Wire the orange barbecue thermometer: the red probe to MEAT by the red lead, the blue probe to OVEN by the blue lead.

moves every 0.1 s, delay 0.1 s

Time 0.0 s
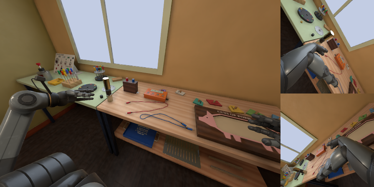C533 R589559292422518560563517576096t517487622i529606624m506607625r482607621e597613185 L433571355594517529534458416096t517513622i529394624m506393625r482393621e400605248 E534532

hold
R500498500 L500497500
R500491500e500491500 L500491500e500491500
R500483500e499483500 L500484500e501483499
R500477500e500477500 L500477500e500478500
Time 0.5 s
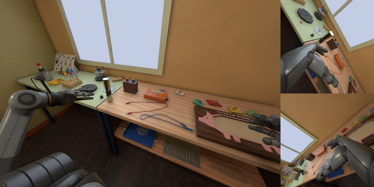C533 R589559292422518560563517576096t517487622i529606624m506607625r482607621e598614185 L433570355594517529534458416096t517513622i529394624m506393625r482393621e400606248 E534532

R500473499e503475501 L500473499e498476502
R500474500e503476501 L500474500e498476501
R500478500e501478500 L500478500e499478500
R500480500e499480500 L500480500e500480500
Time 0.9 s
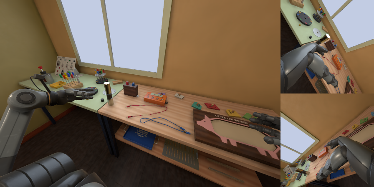C533 R589558292422518560563517576096t517487622i529606624m506607625r482607621e599613186 L433569355594518529534458416096t517513622i529394624m506393625r482393621e399605249 E534532

R500480500e499480500 L500479500e500480500
R500481500e499480499 L500480500e501480500
R500485500e496482497 L500485500e503482498
Re496490498 Le503490497
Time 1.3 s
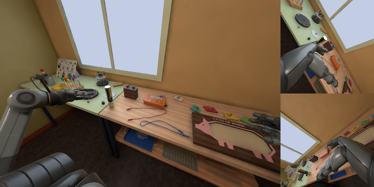C533 R589558292422518560563517576096t517487622i529606624m506607625r482607621e598613185 L433569355594518529534458416096t517513622i529394624m506393625r482393621e399605249 E534532

hold
hold
hold
hold
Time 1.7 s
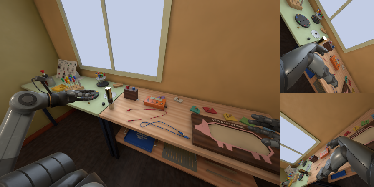C533 R589559292422518560563517576096t517487622i529606624m506607625r482607621e597613185 L433571355594517529534458416096t517513622i529394624m506393625r482393621e400605248 E534532

hold
B500500504
B500500512
B500500524
L499500500 B500500534
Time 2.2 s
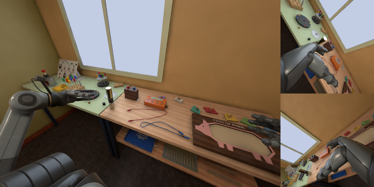C533 R589559292422518560563517576096t517487622i529606624m506607625r482607621e597613186 L433571355594518529534458416096t517513622i529394624m506393625r482393621e400605247 E534532

B500500543
R499499501 L498500499 B500500550
B500500557
R499500500 B500500563
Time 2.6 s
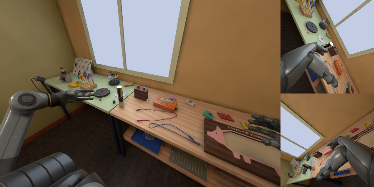C533 R589559292422518560563517576096t517487622i529606624m506607625r482607621e597613185 L433571355594518529534458416096t517513622i529394624m506393625r482393621e400605248 E534532

B500500569
L499500500 B500500575
B500500579
B500500581
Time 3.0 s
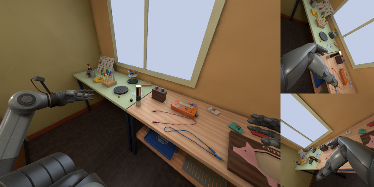C533 R588559292422518560563517576096t517487622i529606624m506607625r482607621e597613185 L433571355594518529534458416096t517513622i529394624m506393625r482393621e400605248 E534532

B500500582
R500499500 B500500582
L500499499 B500500581
R500500500 B500500579
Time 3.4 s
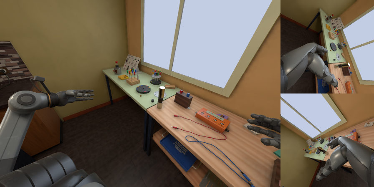C533 R588559292422518560563517576096t517487622i529606624m506607625r482607621e597613185 L432571355594517529534458416096t517513622i529394624m506393625r482393621e400605248 E534532

B500500576
L500500500 B500500571
B500500565
B500500558
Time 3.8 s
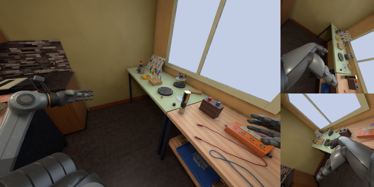C533 R588559292422518560563517576096t517487622i529606624m506607625r482607621e598613185 L432571355594517529534458416096t517513622i529394624m506393625r482393621e400605248 E534532

L501499500 B500500550
R501500499 B500500542
L501500500 B500500533
L501500500 B500500524
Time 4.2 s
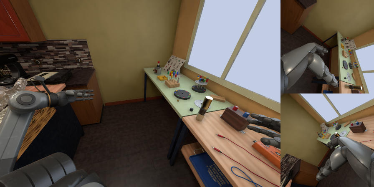C533 R588559292422518560563517576096t517487622i529606624m506607625r482607621e597613185 L433571355594517529534458416096t517513622i529394624m506393625r482393621e400604248 E534532

B500500515
R501500499 L502500501
B507500500
B517500499
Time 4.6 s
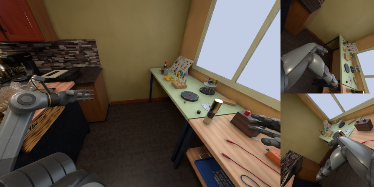C533 R589559292422518560563517576096t517487622i529606624m506607625r482607621e597613185 L433571355594517529534458416096t517513622i529394623m506393625r482393621e400605248 E534532

L502500502 B529500500
B539500500
B549500500
B556500501
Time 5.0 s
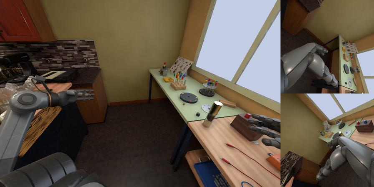C533 R589559292423518561563517576096t517487622i529606624m506607625r482607621e598613186 L433570355594517529534458415096t517513622i529394624m506393625r482393621e401605249 E534532

B562500501
B565500501
B566500501
B566500501
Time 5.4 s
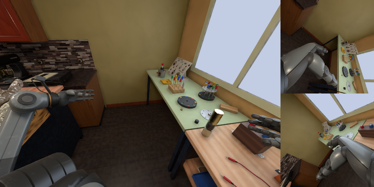C533 R589559292422518560563517576096t517487622i529606624m506607625r482607621e597613185 L433571355594517529534458416096t517513622i529394624m506393625r482393621e400605248 E534532

B563500501
B558500501
B551500501
B543500501
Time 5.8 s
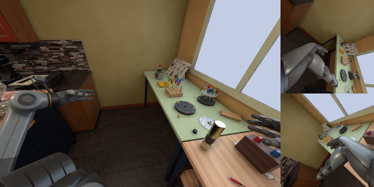C533 R588560292422518560563517576096t517487622i529606624m506607625r482607621e597613184 L433571355594518529534458416096t517513622i529394624m506393625r482393621e399604247 E534532

B533500501
B522500500
B511500500
B503500496
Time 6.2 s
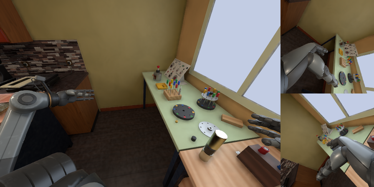C533 R588560292422518560563518576096t517487622i529606623m506607625r482607621e597613184 L433571355594518529534458416096t517513622i529394624m506393625r482393621e399604247 E534532

B499500488
B499500475
B500500463
R503501501 L503500502 B500500453
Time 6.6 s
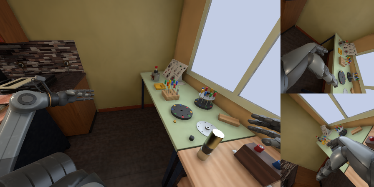C533 R589559292422518560563517576096t517487622i529606623m506607625r482607621e598613185 L433571355594517529534458416096t517513622i529394624m506393625r482393621e401605248 E534532

R503501500 L503500502 B500500445
B500500438
L500500498 B500500431
L501500499 B500500426
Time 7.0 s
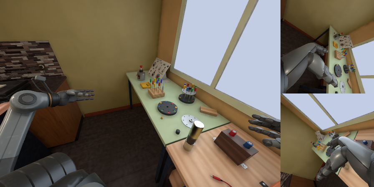C533 R589559292422518560563517576096t517487622i529606623m506607625r482607621e597613184 L433571355594518529534458416096t517513622i529394624m506393625r482393621e400604248 E534532

B500500423
R501500500 B500500420
B500500420
B500500421
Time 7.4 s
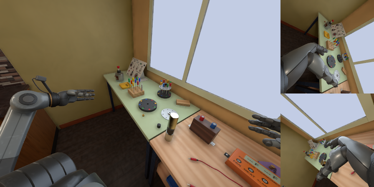C533 R589559292422518560563517576096t517487622i529606623m506607625r482607621e597613184 L434571355594518529534458416096t517513622i529394623m506393625r482393621e400605248 E534532

B500500424
B500500429
B500500436
L499500500 B500500443
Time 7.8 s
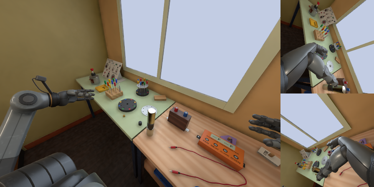C533 R589559292422518560563517576096t517487622i529606623m506607625r482607621e597613185 L434571355594517529534458416096t517513622i529394624m506393625r482393621e400605248 E534532

R499500501 B500500452
B500500461
L499500500 B500500472
B500500483
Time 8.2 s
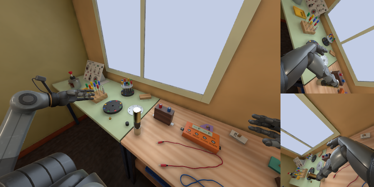C533 R589559292422518560563517576096t517487622i529606623m506607625r482607621e597613185 L433571355594518529534458416096t517513622i529394624m506393625r482393621e400605248 E534532

R499500501 L498500499
hold
hold
hold
